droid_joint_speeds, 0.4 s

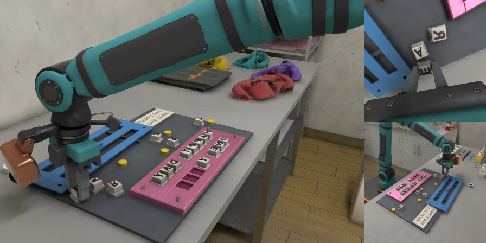R joints -22 6 109 0 65 -67, 639 232 30, 0 0 -100, -100 2 0, 30. Camera 117 527 437, 59 -70 -40, -75 -66 4

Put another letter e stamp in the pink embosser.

[0.00, 0.00, -0.01, 0.00, 0.01, 0.00, 1.00]
